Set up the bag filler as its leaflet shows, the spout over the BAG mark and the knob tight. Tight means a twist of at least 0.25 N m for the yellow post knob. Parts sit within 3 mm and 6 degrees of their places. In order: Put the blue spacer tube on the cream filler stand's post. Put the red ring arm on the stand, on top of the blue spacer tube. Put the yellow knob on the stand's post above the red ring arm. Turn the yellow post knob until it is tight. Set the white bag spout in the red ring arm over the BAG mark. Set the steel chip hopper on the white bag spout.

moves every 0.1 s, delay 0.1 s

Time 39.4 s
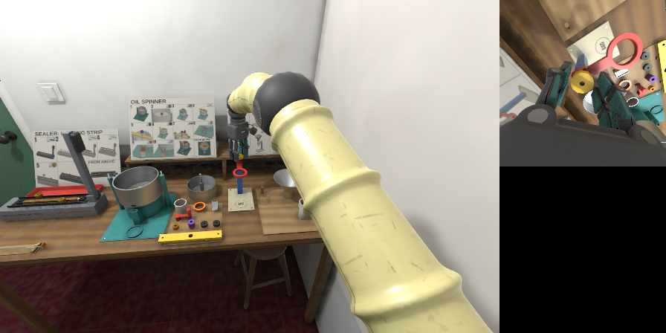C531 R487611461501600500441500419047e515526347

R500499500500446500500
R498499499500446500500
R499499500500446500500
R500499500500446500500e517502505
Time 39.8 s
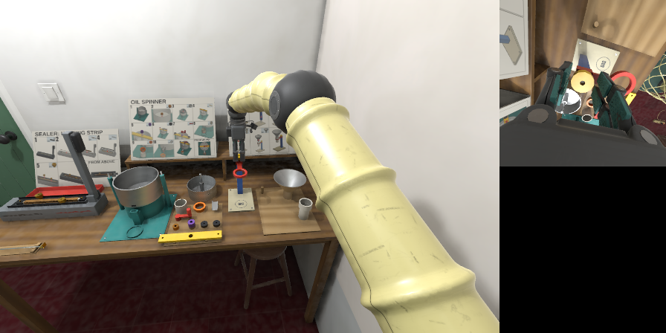C531 R487611461501600500518500402047e522525349

R501499500500446500500
R500499500500446500500
R499500500500446500500
R499500499500447500500
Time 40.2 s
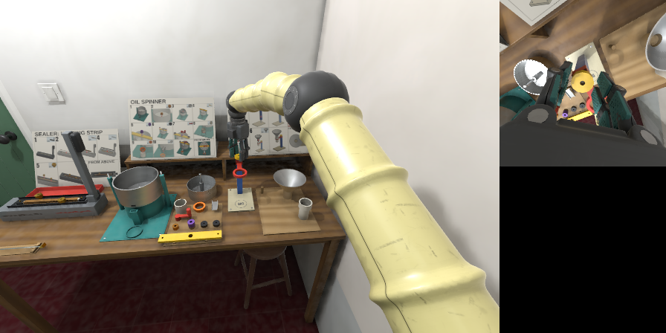C531 R487610461501600500584499445047e529526351

R500500500500447500500
R500500500500446500500
R500500500500447500500e514506505
R500499500500451500500
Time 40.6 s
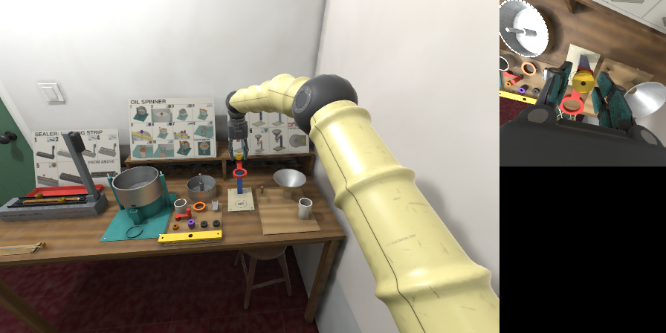C531 R486611461501600501598499522047e534528353

R500499499500454500500
R500500499500452500500
R500500500500448500500
R499500500500447500500
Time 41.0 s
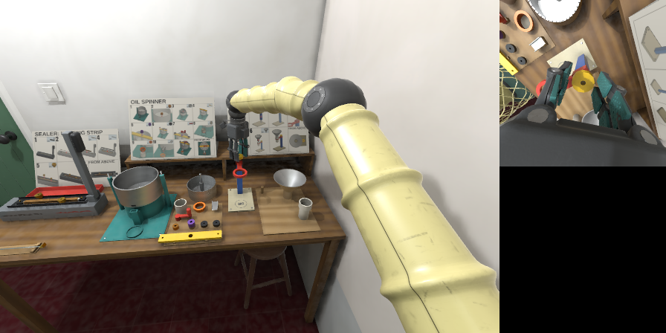C531 R487611461501600500558499581047e539529354

R500499500500447500500
R500499500500446500500
R500500500500446500500
R499500500500446499500
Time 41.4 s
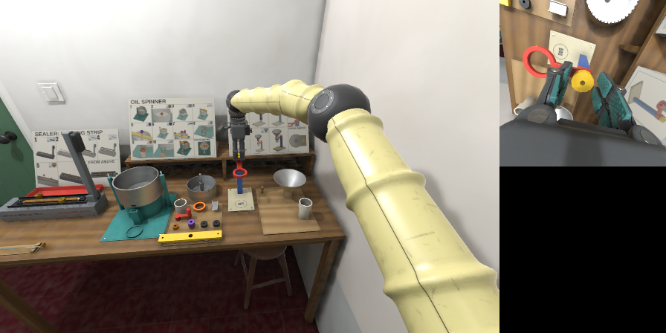C531 R487610461501600500482500598047e542532356

R500499500501445500500
R500499499500446500500
R500499499500448500500e509508504
R499501500500464500500
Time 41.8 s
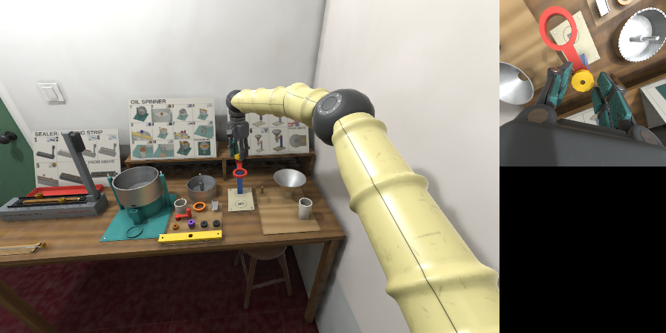C531 R487610461501600500417501555047e545535357

R500500500500486500500
hold
R500499499500500500460
R500500500500500500460
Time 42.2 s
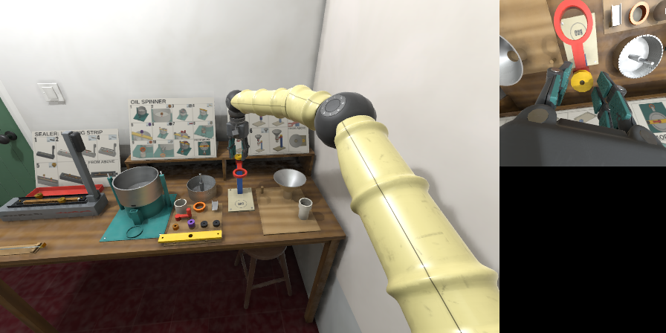C531 R487610461501600500407501536047e547536358

R500500500500500500460
R499500500500500500490
R499500500500502500490
R499500500500518500490
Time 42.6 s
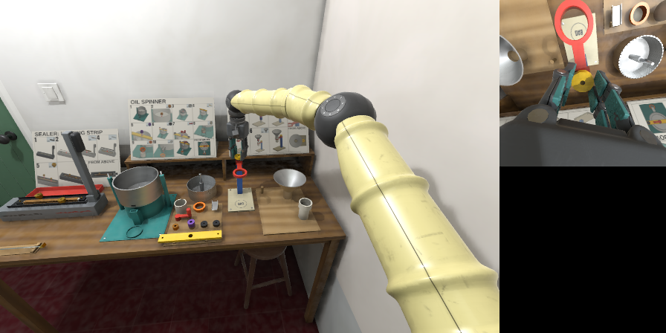C531 R487610461501600500407501536035e547536358

R499500500500539500500
R499500500500551500500
R499500500500554500500e494494496
R499501500500554500500
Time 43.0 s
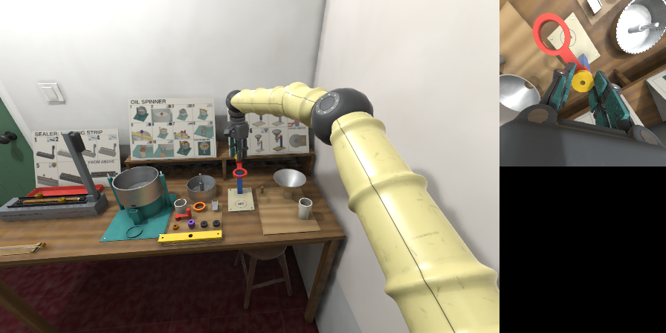C531 R487610461501600500441501581035e545534357

R499501500500554500500
R499501500500554500500
R499501500500554500500
R500501500500554500500e492494496
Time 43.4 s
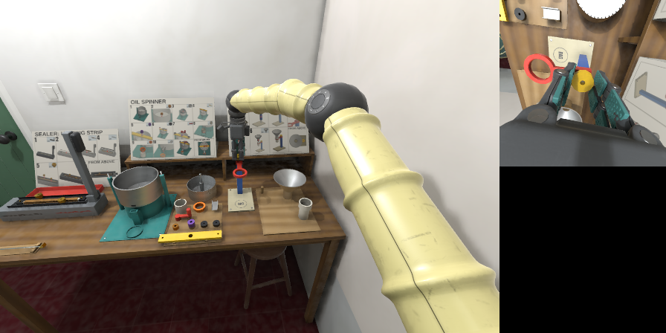C531 R487610461501600500518500598035e541532356

R500501499500554500500
R500501499500554500500
R499501499500553500500
R499501499500554500500
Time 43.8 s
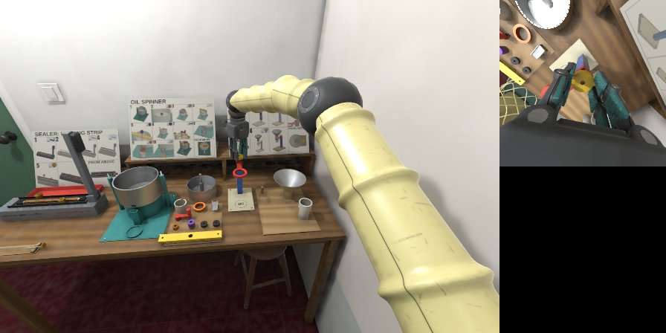C531 R487610461501600500583499555035e536529354

R499501499500555500500e489496496
R499502499500554500500
R499502499500554500500
R499502499500553500500
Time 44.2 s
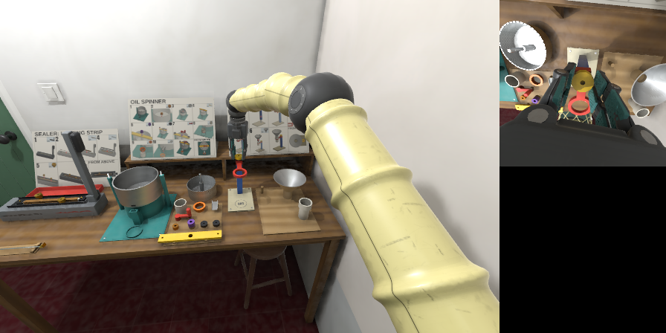C531 R487610461501600500597499478035e531527352

R499502499500554500500
R499502499500554500500
R499502499500554500500e489499497
R499502499500554500500
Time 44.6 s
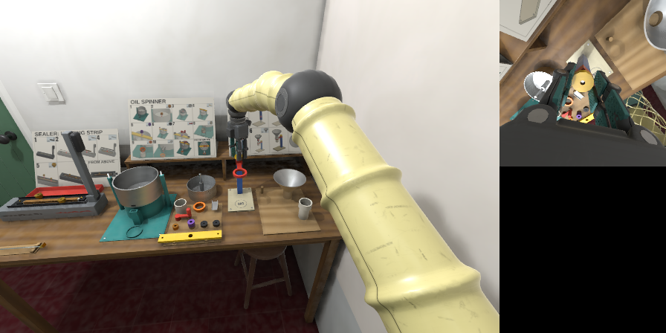C531 R487610461501600500552500415035e525525350

R499502500500554500500
R499502500500554500500
R499502500500554500500
R499502500500554500500
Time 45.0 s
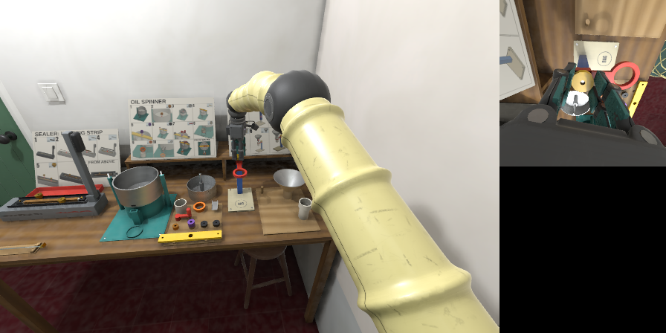C531 R487610461501600500474500403035e520525348

R499502500500553500500
R499502500500536500500
R499502500500515500500
hold
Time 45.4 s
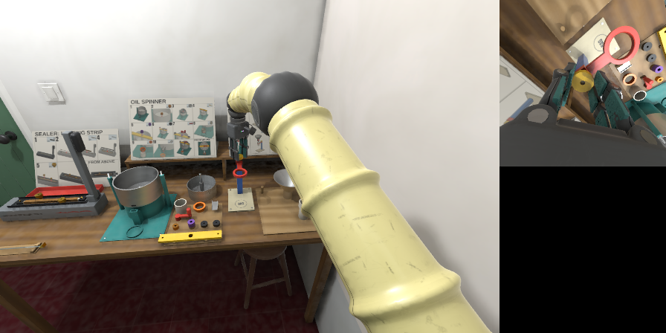C531 R487610461501600500423501437035e514526347

hold
R500502500500499500515
R500502500500499500512
hold
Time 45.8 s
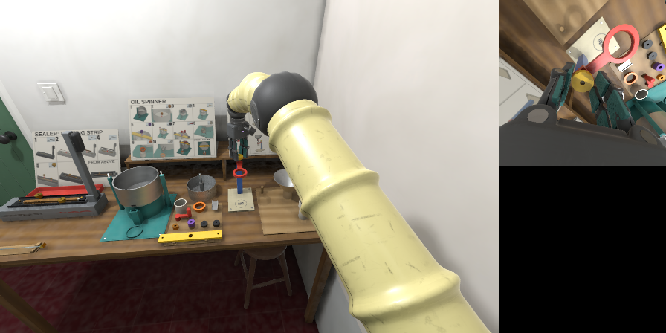C531 R486610461501600500422501437048e514526346

R500500500
R500500500500498500500
R500500500500482500500
R500500500500461500500
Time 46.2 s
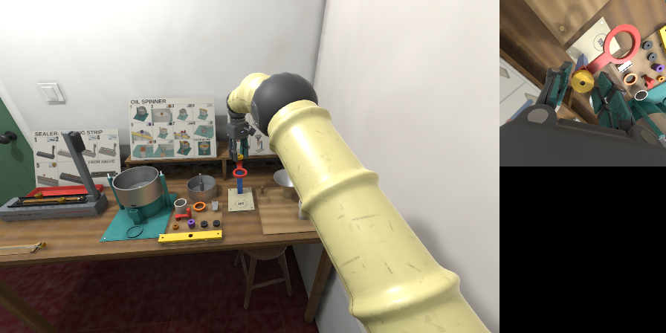C531 R487611461501600500425501434047e514526347

R500499500500449500500
R500499499500446500500e517498505
R500499500500446500500
R499499500500446500500
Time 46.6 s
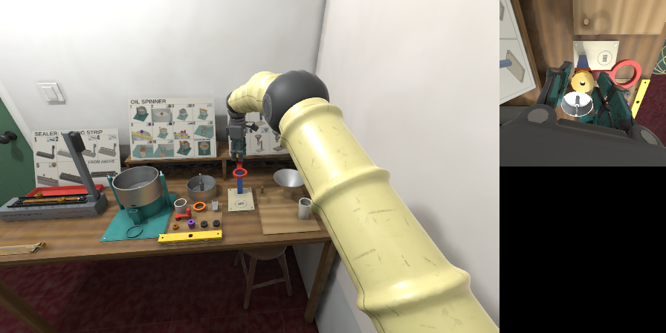C531 R487611461501600500490500401047e519525348

R499500500500446500500
R499500499500446500500
R500499499500446500500
R500499500499446500500
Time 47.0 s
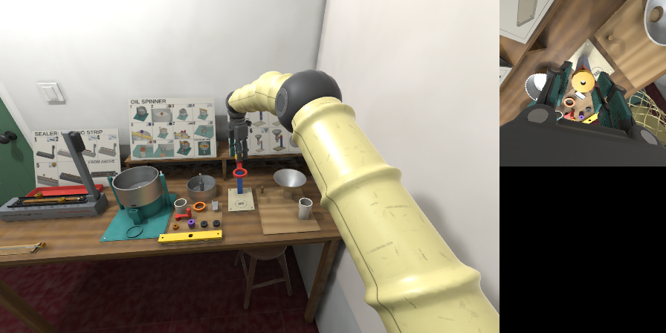C531 R487611461501600501565500424047e525525350

R500500500499446500500
R500501500500446500500e517504506
R500500499500447500500
R500499499500447500500
